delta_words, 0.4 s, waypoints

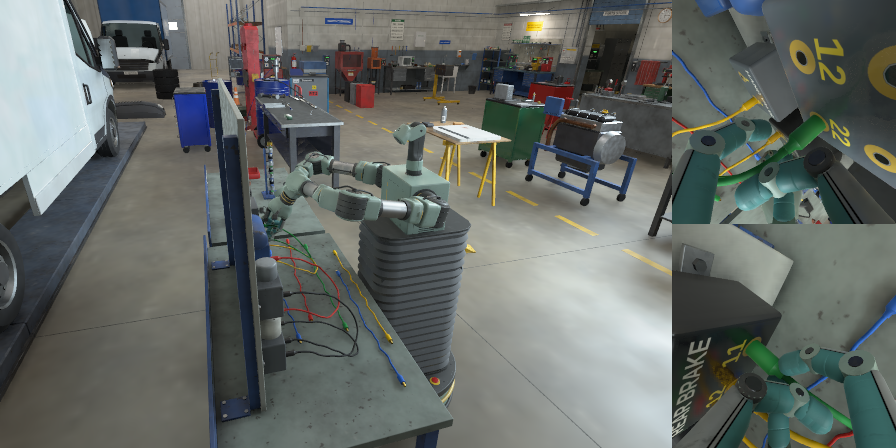R -327 848 1658, -46 86 -22, 84 50 21, 16, tips 0 28 103, 9 -1 133, -10 -1 133. L -263 684 1458, -56 82 13, -78 -47 -41, 31, tips 0 -28 103, 18 -11 146, -18 -11 147. Base. Camera 973, 1 42 91, 100 -1 0

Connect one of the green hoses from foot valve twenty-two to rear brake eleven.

R right 3 up 2 away 1 tipaway 0 open 29t500500500i517515513m484515513 L right 2 up 1 away 1 tipaway 0t500500500i500500500m500500500 B500500500
